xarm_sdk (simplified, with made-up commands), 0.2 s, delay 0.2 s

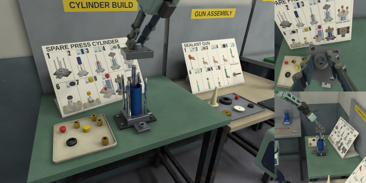R 502 202 305, 59 14 -79, 23 -97 0, 35. Base. Camera -9 458 400, 80 -40 -44, -45 -89 -1
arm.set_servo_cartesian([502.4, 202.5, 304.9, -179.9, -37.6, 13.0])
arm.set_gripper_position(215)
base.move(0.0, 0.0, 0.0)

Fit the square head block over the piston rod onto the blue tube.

arm.set_servo_cartesian([503.6, 209.8, 283.8, -179.7, -37.9, 20.0])
arm.set_gripper_position(160)
base.move(-0.1, 0.0, 0.0)
